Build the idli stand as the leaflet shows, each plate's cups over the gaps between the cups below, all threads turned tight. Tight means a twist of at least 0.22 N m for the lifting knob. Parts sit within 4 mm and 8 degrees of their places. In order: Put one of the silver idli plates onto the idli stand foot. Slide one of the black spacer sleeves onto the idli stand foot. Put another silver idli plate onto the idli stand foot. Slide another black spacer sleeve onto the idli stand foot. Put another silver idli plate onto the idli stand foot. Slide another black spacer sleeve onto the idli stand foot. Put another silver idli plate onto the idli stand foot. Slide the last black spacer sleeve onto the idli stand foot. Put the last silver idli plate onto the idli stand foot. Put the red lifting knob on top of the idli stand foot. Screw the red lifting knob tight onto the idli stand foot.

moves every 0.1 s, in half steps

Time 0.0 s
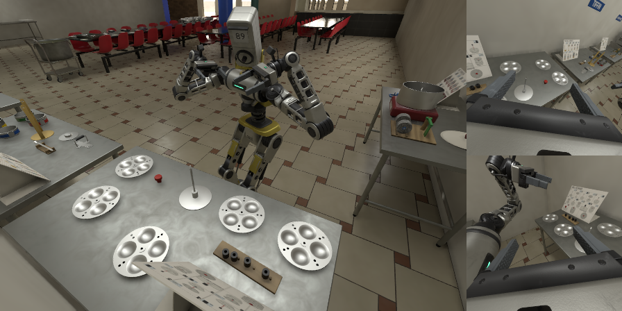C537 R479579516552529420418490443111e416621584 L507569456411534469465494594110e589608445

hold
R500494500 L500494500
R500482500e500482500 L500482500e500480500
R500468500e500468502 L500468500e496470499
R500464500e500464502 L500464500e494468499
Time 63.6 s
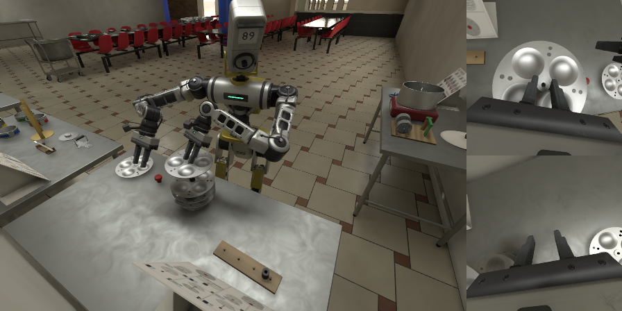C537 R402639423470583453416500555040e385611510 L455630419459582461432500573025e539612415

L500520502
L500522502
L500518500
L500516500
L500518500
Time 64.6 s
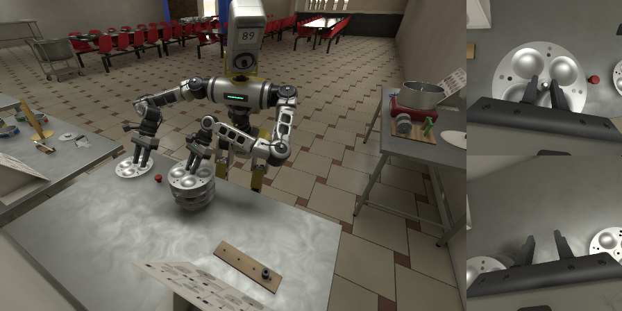C537 R402638423470583453417500555040e385611510 L454646419459582461432500573025e543620417

L500518500
L500508500
hold
hold
L500502500500500500511
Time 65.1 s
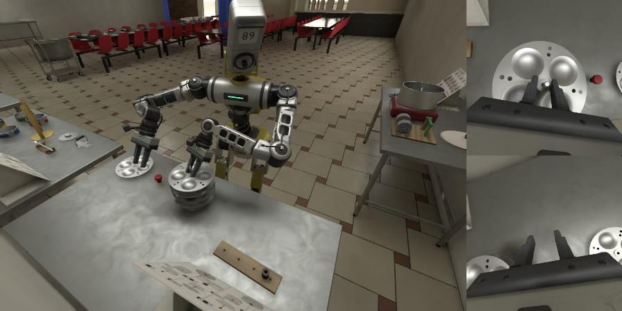C537 R402638423470583453416500555040e385611510 L454648419458582461432500573025e543621417

hold
hold
hold
L505492503
L512474510
L524454512
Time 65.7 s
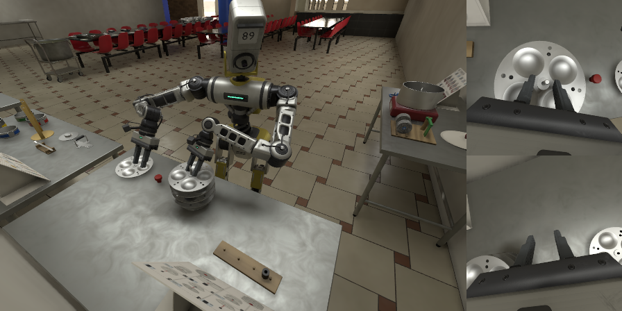C537 R402639423470583453416500555040e385611510 L456646420458582461432500573036e543621417

L538444508
L552454485500496500500
L565482451500490500500
L571506426500484500500
L571520416500482500500
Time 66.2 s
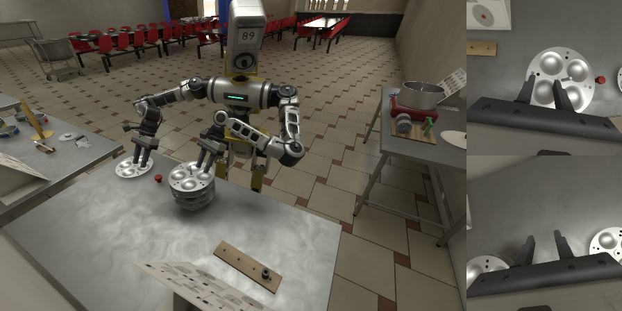C537 R402638423470583453416500555040e385611510 L470638412461582458427500568036e556618414

L567526414498480502500
L565530415498478500500
L565530413498476500500
L563532413498476500500
L561534413498478500500
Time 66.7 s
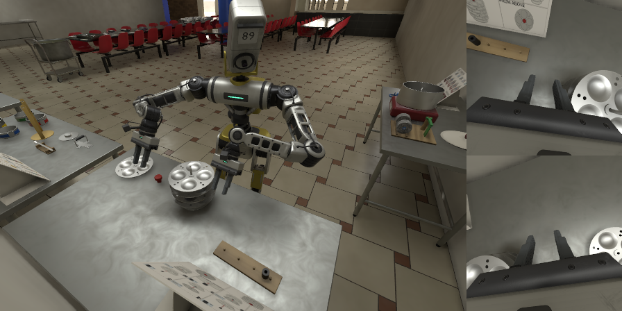C537 R402638423470583453416500555040e385611510 L486645391468581451416500554036e574620416

L561536413498478500500
L561536413498478500497
L559538414496478501500
L557536414496478503500
L557538414498478502500
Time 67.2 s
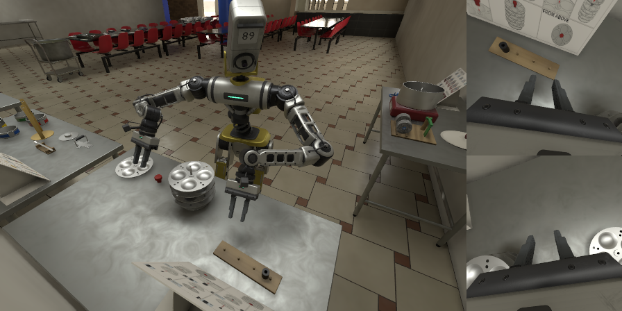C537 R402638423470583453416500555040e385611510 L502655368479580444407500536033e583621419

L557540414498478500500
L557540414498478500500
L553540414498480500500
L549538417498480500500
L543534428498484500500
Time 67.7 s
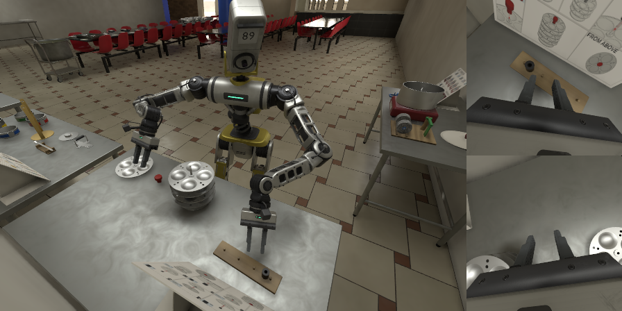C537 R402638423470583453416500555040e385611510 L517665344490579440401500517033e581622419

L533528442498490500500
L523522456
L517516469
L509508480
L503502491
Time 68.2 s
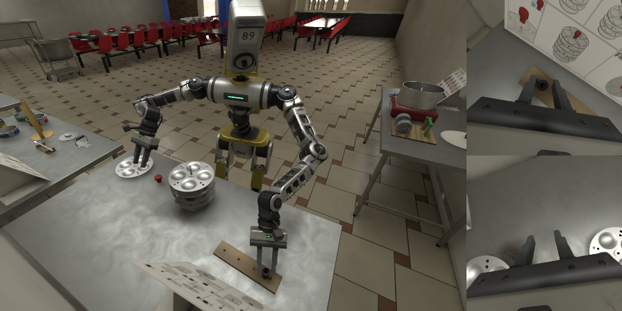C537 R402638423470583453416500555040e385611510 L525672331493579439401500510033e577623418

hold
hold
L500508500
L500518500
L498520500
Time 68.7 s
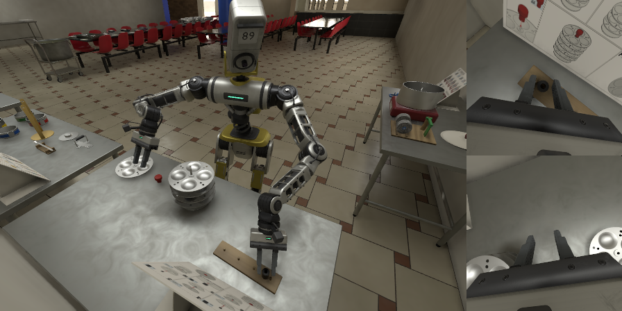C537 R402638423470583453416500555040e385611510 L525674331493579439401500510033e577623418

L500514500500498498500
L500510500
L500508502
L500506502
L500502500
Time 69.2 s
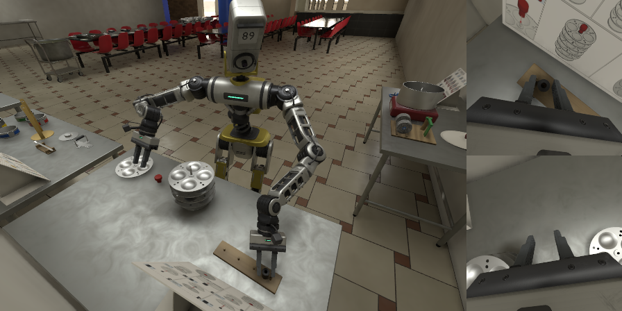C537 R402638423470583453416500555040e385611510 L525676331495579439400501510033e576624418

hold
hold
L500500500498500500467
hold
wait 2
L500498500
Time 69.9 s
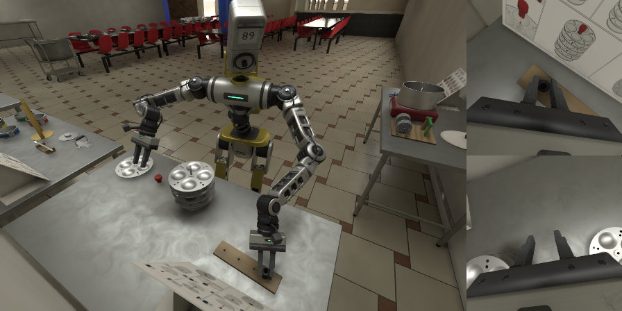C537 R402638423470583453416500555040e385611510 L525676331494578438400500510023e576624418

L500480502
L493458507
L473446531502506502500
L452446556502510500500
L439450573500518500500
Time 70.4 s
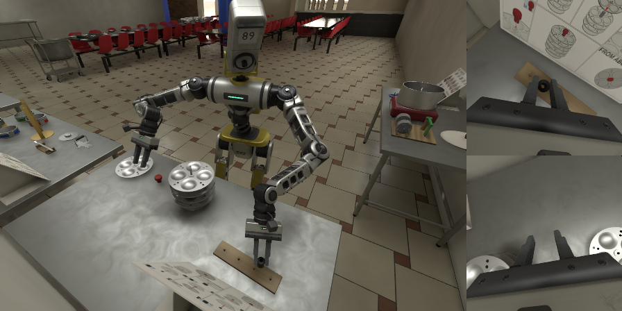C537 R402638423470583453416500555040e385611510 L519666337492579439401500513023e579622418

L432456580500524500500
L430460582500528500500e510490498
L428462582500530500500
L429462584502530500500
L429464584502530500500
